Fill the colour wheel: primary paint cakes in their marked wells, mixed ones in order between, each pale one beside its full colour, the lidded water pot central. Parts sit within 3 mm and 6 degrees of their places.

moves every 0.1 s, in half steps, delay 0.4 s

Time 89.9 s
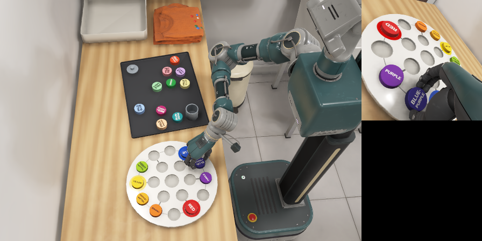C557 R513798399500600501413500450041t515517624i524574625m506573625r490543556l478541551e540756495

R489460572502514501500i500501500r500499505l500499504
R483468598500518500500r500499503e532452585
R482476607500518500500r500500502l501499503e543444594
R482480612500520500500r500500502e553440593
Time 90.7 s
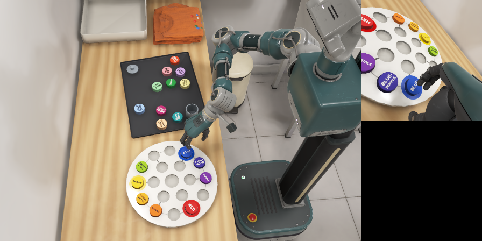C557 R509786421499600501408500461049t515515624i524578625m506578625r490541562l479539557e548743515

R482494612500520500500r500499501
R481494614500520500500r500499501
R482494612500520500500
R479496613501520498500
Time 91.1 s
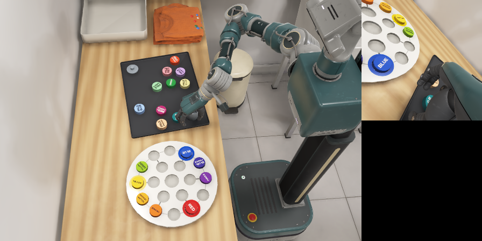C557 R505784443499600501403499474049t515515624i524578625m506578625r490541565l479539559e561730529

R480498611501520498500
R479500613502520501500
R481500614502522501500
R481502614502522501500
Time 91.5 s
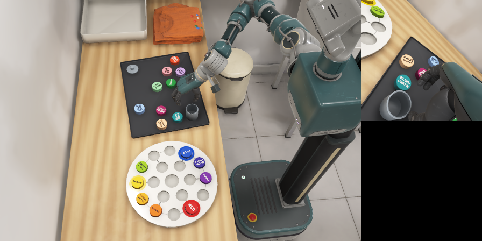C557 R501783467499600500401499488049t515515624i524578625m506578625r490540566l479539559e574716538

R482504612500520500500
R480506611500520500500
R479506613500520500500
R479510613502520501500
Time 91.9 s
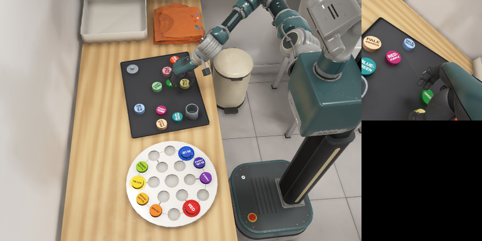C557 R497783490500600501400500503049t515515624i524578625m506578625r490540566l479539559e582705540

R480514611502520501500
R485520595502518501500
R488522576500514500500
R492522546500508500500
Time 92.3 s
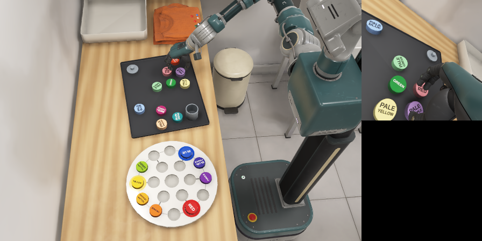C557 R492784513500600500401500516049t515515624i524578625m506578625r490540566l479539559e586701541

R498518524502504501500
R501512505502502501500
hold
hold
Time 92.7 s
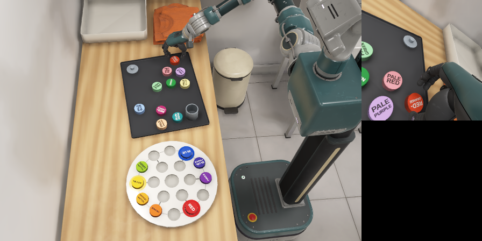C557 R489789531500600500404500527049t515515624i524578625m506578625r490540566l479539559e585702541

hold
hold
R502516497
R502534497
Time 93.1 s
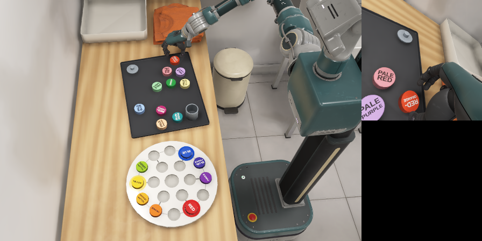C557 R489791533500600501404500529049t515515624i524578625m506578625r490540566l479539559e585703541

R504538498
R503528499
R503514499
hold
hold
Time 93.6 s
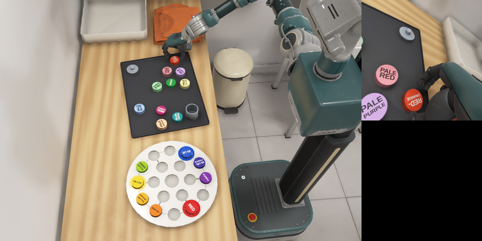C557 R489796533500600501404500529049t515515624i524578625m506578625r490540566l479539559e583705540

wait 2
Rt500503500i500497500m500498500
R501500498t500505500i500495500m500495500
R501502498t500505500i500495500
Rt500504500i500495500m500496500
R504502498t500499500i500499500m500496500
R504498498m500496500
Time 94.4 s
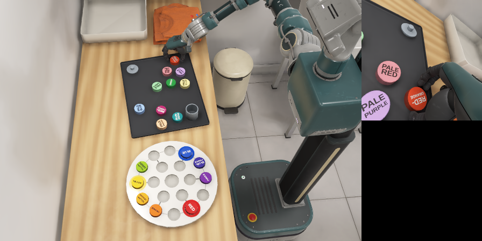C557 R489798533500600501404500529046t515516624i524577625m506577625r490540566l479539559e582706540

R504482498t501502500i500498500m501500500
R502462492t501510499i499496500m500499500r500500499l500500499
R501454466500494500500t501515498i499494499m500497499r500500497l500500497
R503458435500490500500t501511498l501500497
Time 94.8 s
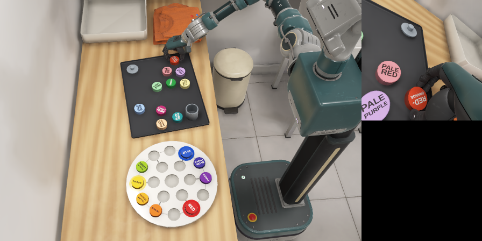C557 R489799533500600501404500529040t514517624i524574625m506572625r490540566l479539559e582706540

R502468404500484500500t501511498i499492498m500494498r500500497
R501472390500482500500r500500497l501501498
R502478381500480500500r500500497l500500498
R503482379500480500500t501513498r500500497l500500498
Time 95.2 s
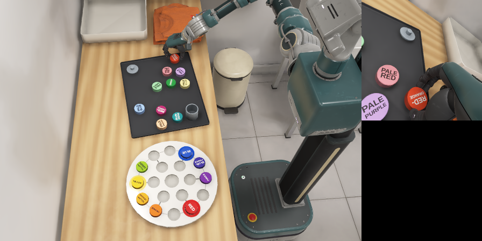C557 R489792529500600501404500526038t515520624i524573626m506572625r490540564l479539558e584703541

R503486379500480500500r500500497l500500498
R503488379500480500500l500501498
R502490381500480500500t501514498r500501498l500501498e455540486
R502490381500480500500l500501498e449544480
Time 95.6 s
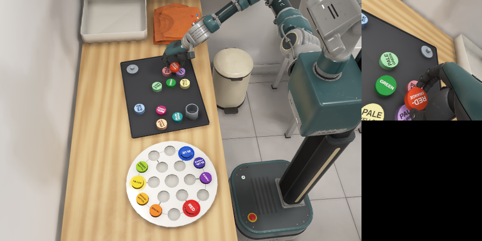C557 R489787508500600501401500515037t515519624i524572625m507572625r490540561l479540555e581707540

R502490381499480502500i499492499
R504494380498480499500t501514497m499494499r499501499l500501499
R502494381498480499500t501515497
R502492381500480500500r500501499
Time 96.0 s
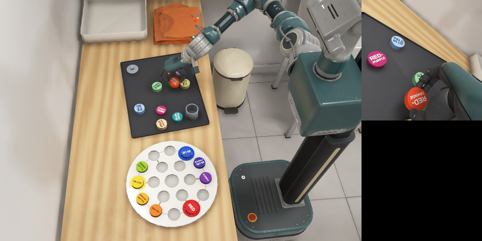C557 R489785484500600501400500501037t515520624i524572625m507572625r490540558l479541552e572716537

R503494379499480502500i499491498m500493498r500502499
R503496379499480502500e432548442
R503496379500480500500e430542437
R502496381500480500500e433540432
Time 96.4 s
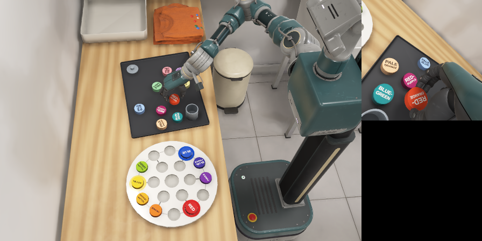C557 R489784460500600501401500487037t515520624i524573626m506572625r490541557l478542551e560728530

R502498381500480500500e435538424
R502500381500480500500
R502498381500480500500
R502500381499480502500
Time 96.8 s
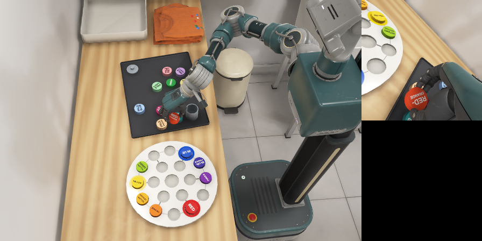C557 R489783436500600501404500473037t515520624i524572626m506571625r490543556l478542551e546738517

R502500381499480502500
R503502379500480500500e454514407
R503502379500480500500e458506404
R502504381500480500500e465504404
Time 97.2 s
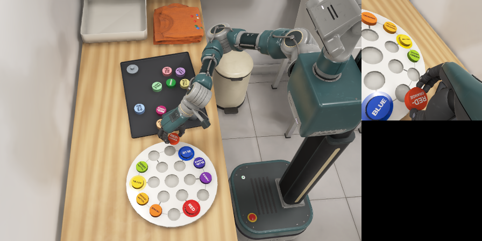C557 R489783412500600501408501460037t515520624i524572625m506571625r490543556l478542551e534744499

R502506381499482502500e473506402
R502508381499482502500e477504399
R502510381499480502500e482500399
R501512383498480499500e488498401
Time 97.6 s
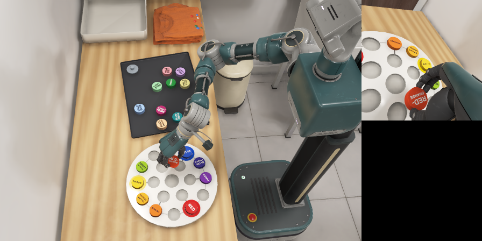C557 R489784388500600501415501447037t515520624i524572625m506571625r490543556l478542551e526747480

R500518399498484499500e495498412
R503520419499486502500t500515497
R502520448
R503518471499496502500
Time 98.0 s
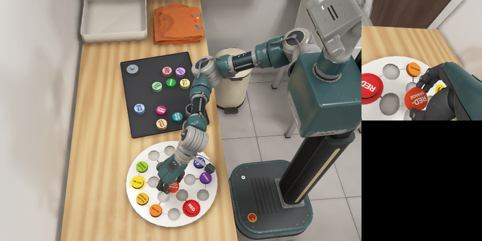C557 R488786364500600502423501436037t515520624i524572625m506571625r490543556l478542551e522747459

R501512491
hold
hold
hold
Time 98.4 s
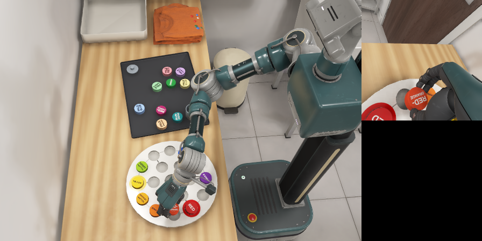C557 R489790350499600501428501430037t514520624i524572625m506572625r490543556l478542551e522747448

hold
R503512499
R504526498
R505532499
R503526499
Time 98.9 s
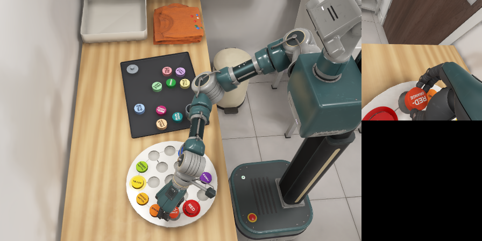C557 R488791349499600501429500430037t514520624i524572625m506572625r490543556l478542551e523747448

R502520501
R500516500
hold
hold
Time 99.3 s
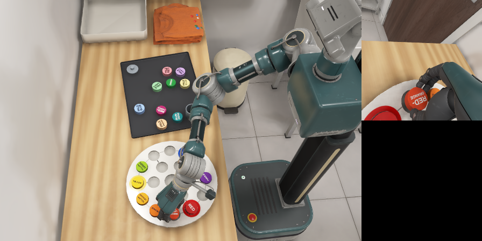C557 R489796349499600501429500430037t514520624i524572625m506572625r490543556l478542551e524750448

Ri500494499m500496499
hold
hold
R499502502
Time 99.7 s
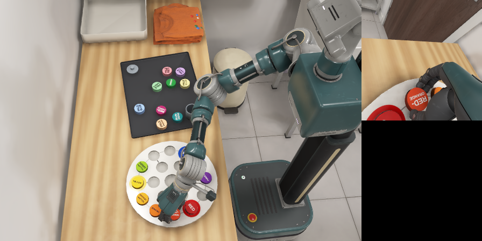C557 R489797349499600501429500430037t514518624i524571625m506570624r490543556l478542551e524750448

R500496500
R500496500
R500496500
hold
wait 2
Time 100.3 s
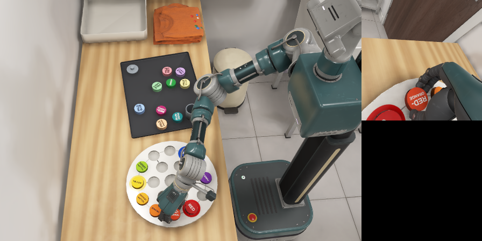C557 R489797349499600501429500430037t514518624i524571625m506570625r490543556l478542551e524750448

R501498498
R504500498t502517497
R505502496
R504504498
R501506498
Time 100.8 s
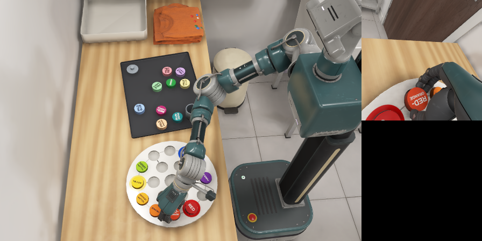C557 R489797349499600501429500430037t514519624i525571625m506571625r490543556l478542551e524750448

R499506502
R499506502
hold
hold
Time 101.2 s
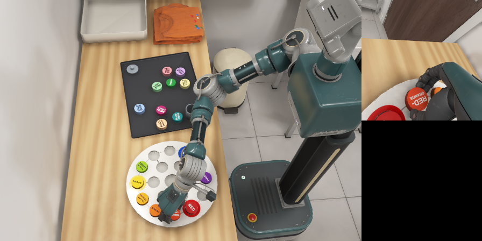C557 R489797349499600501429500430037t514519624i525571625m506571625r490543556l478542551e524750448

hold
R501502498500500500500t501508499i499496499m500497499
Rt500499500i500499500m500499500
Ri500501500m500501500
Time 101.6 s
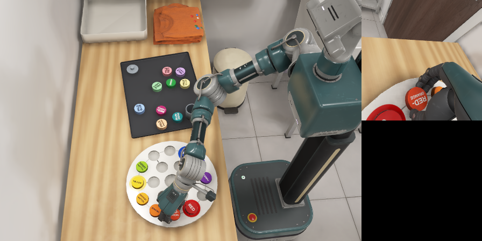C557 R489798349500600501429500430037t514519624i525571625m506571625r490543556l478542551e525750448

R503500499t500499500i500502500m500502500
R503496499t500498500i500503500m500503500
R503488499t500497500i500503500m500503500
R502470504t500496500i500505500m500505500r500499504l501498502
R502456513t501499500i499504500l500499503
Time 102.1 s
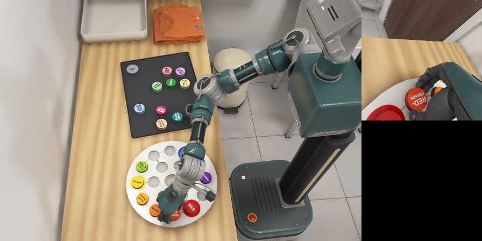C557 R489798349500600501429501430040t514517624i525573625m506572625r490543556l478542551e525750448

R496454544500504500500m500503500r500498507l500498506e486480540
R492458574500510500500r500500504l500499504e487482566
R488466601500514500500t500501500r500501503
R487474610500514500500r500500502l501500502
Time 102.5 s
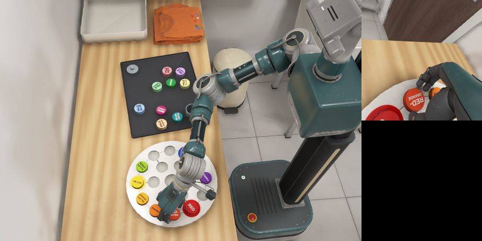C557 R489793350500600501429500430049t514514624i524578625m506577625r490542559l478541553e523749449

R487482615501514498500
R487486615501514498500l500500502
R487490615502514501500r500499501e519486599
R487490615502514501500
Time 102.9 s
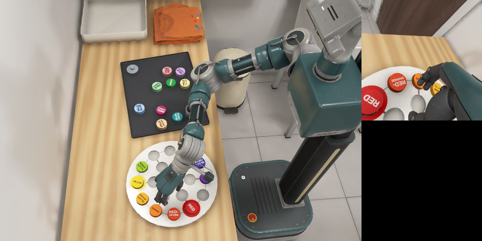C557 R487786368499600500423500436048t515515624i524579625m506578625r490542564l478539557e522747465

R487492615500514500500r500499501
R487494615501514498500
R487498615501514498500
R485500614500514500500
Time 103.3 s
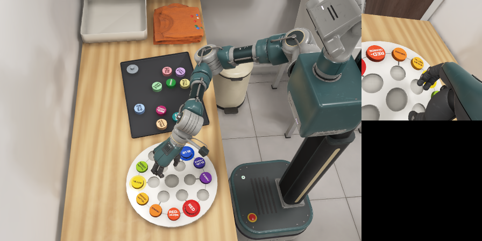C557 R483783391499600501417500444048t515515624i524579625m506578625r490541565l478539559e526744485

R485502614502514501500e547470582
R487502615502514501500
R487504615500514500500
R487508615500514500500
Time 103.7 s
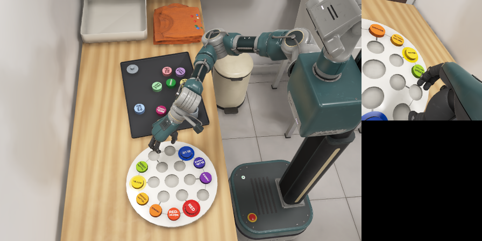C557 R480783415500600500412500452048t515515624i524579625m506578625r490540566l478539559e535741503

R485512614500514500500
R487516610501514498500
R489520595503512499500
R492524574502510501500
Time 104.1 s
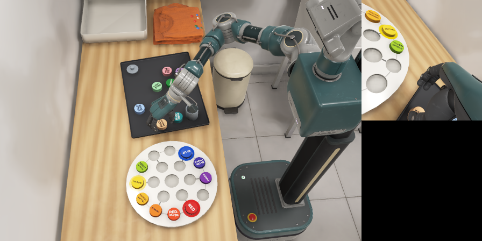C557 R477784438499600500408500461048t515515624i524579625m506578625r490540566l478539559e546735518

R495526545
R498522524500504500500
R500512507
hold
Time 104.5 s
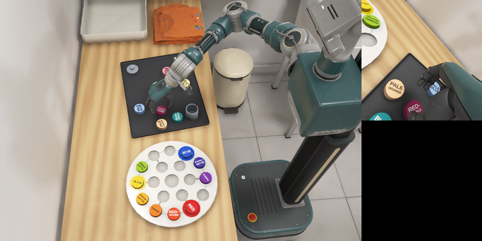C557 R475788458500600501405500469048t515515624i524579625m506578625r490540566l478539559e555731526

hold
hold
R504516498
R504534498
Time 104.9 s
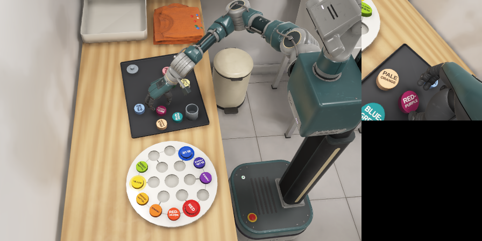C557 R474791461500600501404500471048t515515624i524579625m506578625r490540566l478539559e556731527

R505540496
R504528498
R502514497
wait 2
R503498499
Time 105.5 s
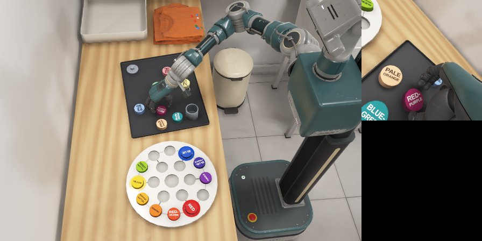C557 R475797461500600501404500471048t515515624i524579625m506578625r490540566l478539559e556733526

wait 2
R501500498t500503500i500497500m500497500
Rt500505500i500495500m500495500
R501502498t500505500i500495500
Rt500505500i500495500m500495500
R503502499t500499500i499500500m500495500
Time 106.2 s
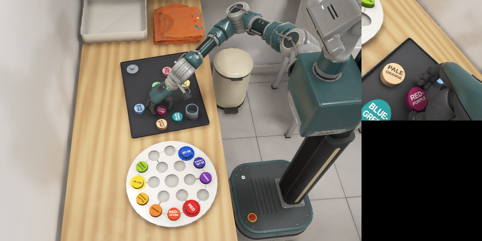C557 R475798461500600501404500471048t515515624i524579625m506578625r490540566l478539559e557734526

R503500499t500501500i500499500m501500500
R503484499t501507499i500497499m500499499r500500499e498486503
R504464493t501513498i500495499m500497499r500500497l501500497
R510450474500496500500t501511498
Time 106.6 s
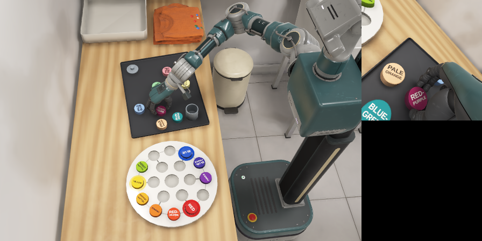C557 R474798461500600501404500471039t515519625i524574625m506573625r490540566l478539559e556734526

R523452451500492500500t500511498i499494499m500495499r500500497
R534458425500488500500i499493499r500500497l501501498
R541466408500486500500m500494498l501501498
R544474399500484500500t501510498r500500497l500500498
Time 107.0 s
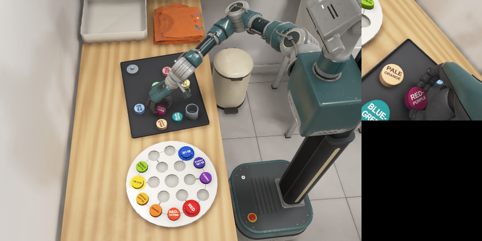C557 R475794460500600501404500471038t515520624i524574625m506573625r490540564l479539558e556731526

R544478399500482500500l500500498
R545484397500482500500t502511498m500495499r500501497l500500498e459524458
R547488398500484500500e457524455
R548490396500484500500l500501498
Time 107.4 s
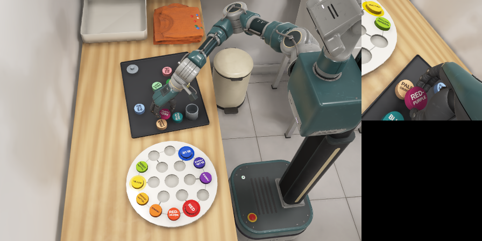C557 R481787445500600501407500463038t515520624i524573625m506572625r490540561l479540555e551734522

R547490398500484500500r499501499
R545492397500482500500
R545496397500482500500
R545498397500482500500t500511498r500501499l500501499
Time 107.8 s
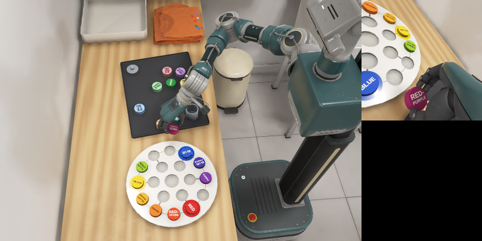C557 R490784425500600501412500452038t515520624i524573625m506572625r490541558l479540553e542739513

R547500398500484500500e464522422
R547502398500484500500e468520419
R545506397500484500500e471520414
R545510397498484499500
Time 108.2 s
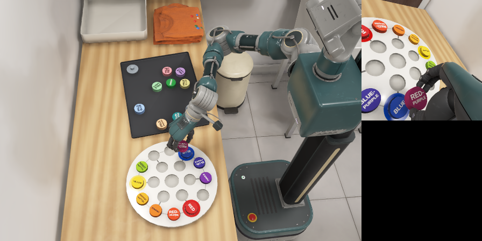C557 R499783405500600501419500442038t516520624i524573625m506572625r490541557l478541551e534746498

R545514401497484501500
R540520415499486502500
R532526433500488500500
R519524458
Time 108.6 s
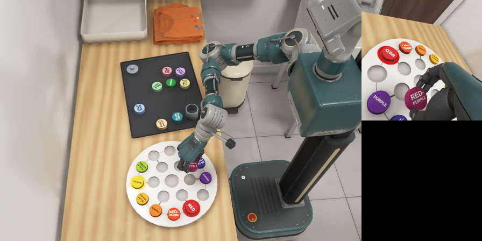C557 R508784384500600501426501433038t515520624i524573625m506572625r490542556l478542551e528750480

R510520478500496500500t501512498r500501500
R505512491
hold
hold
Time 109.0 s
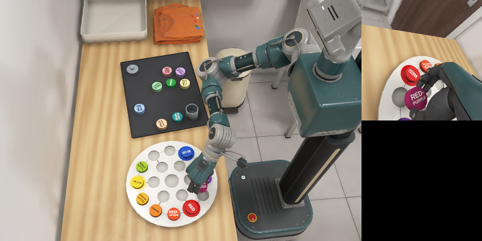C557 R515788368500600501432501426038t515520624i524573625m506572625r490542556l478542551e528754468

hold
R502514501
R503528502
R503534502
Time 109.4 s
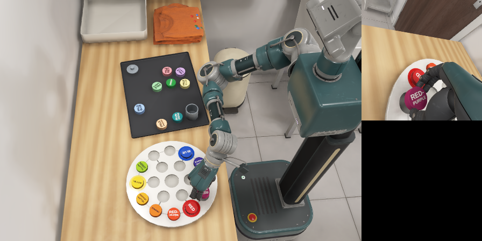C557 R516790367499600501433500426038t515520624i524573625m506572625r490543556l478542550e528755467

R503526499e504504505
R501518498
R501514498
hold
hold
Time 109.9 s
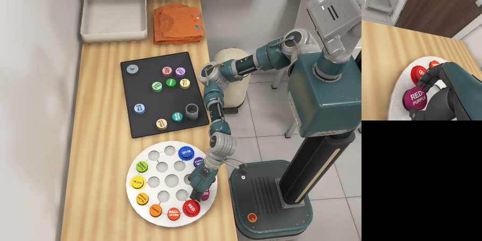C557 R516795367500600501433500426038t515520624i524573625m506572625r490543556l478542550e530757468

hold
R501500498t501506499i500497499m500497499
R501500498500502500500t499500500i500500501m500499500
Rt500499500i500501500m500501500
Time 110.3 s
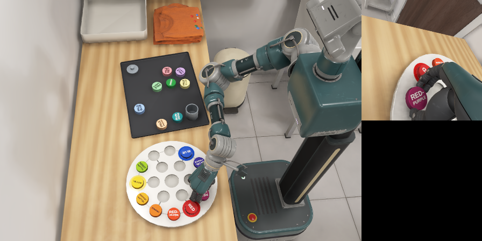C557 R516798367499600501433500426038t515520624i524573625m506572625r490543556l478542550e530757469

Rt500499500i500502500m500502500
R503496499t500498500i500503500m500503500
R503486499t500497500i500503500m500503500
R501472503t500496500i500503500m500504500r500500501l500499501
R498460511500502500500t500498500r500497503l500498504
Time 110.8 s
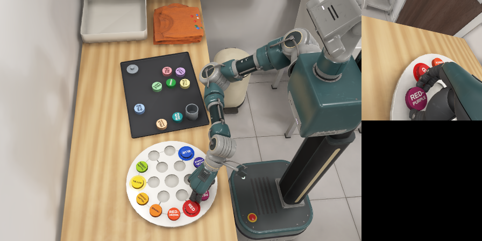C557 R516798367500600501433500426040t515518624i524574626m506573625r490543556l478542550e531757468

R490456541500512500500m500502500r500498506l501497504
R484460572500522500500m500501500r500499504l501499505
R478470598500530500500r500500503e511484578
R478476607500534500500r500500502l500500502e518484584
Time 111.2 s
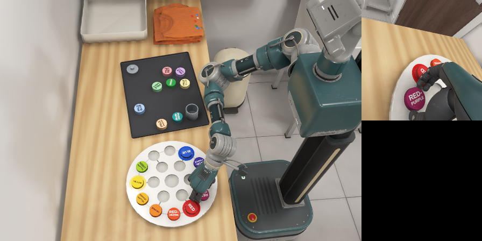C557 R516794368500600501432500426048t515515624i524578625m506577625r490543557l478542551e529756469

R476482611502536501500r500500502l500500502e525482586
R477486609502534501500r500500502e530482584
R474488610502534501500r500500502l500500502e533478583
R474490610501536498500r500500502e537476581
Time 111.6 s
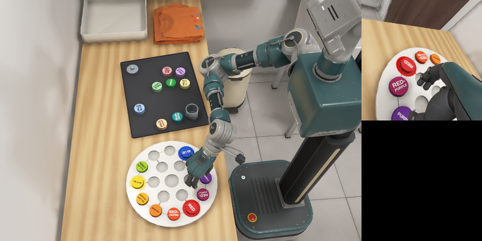C557 R512787383500600500422500438049t515515624i524579625m506579625r490541562l479540557e531753483

R476492611501536498500e542472579
R476494611502534501500e546470577
R476496611502534501500e548466576
R474496610502536501500e549462572
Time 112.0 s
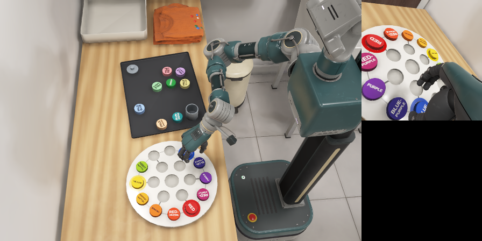C557 R506784405499600500409499459049t515515624i524579625m506579625r490541565l478540559e538749500

R474496610500536500500
R477498609500534500500
R476500611502534501500
R474500610502536501500
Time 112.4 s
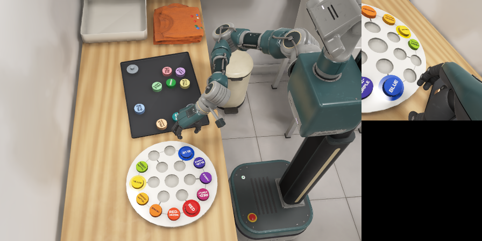C557 R501783428500600500402500482049t515515624i524579625m506579625r490541565l478539559e547742515

R474502610500536500500
R474504610500536500500
R476506611502534501500
R476508611502534501500
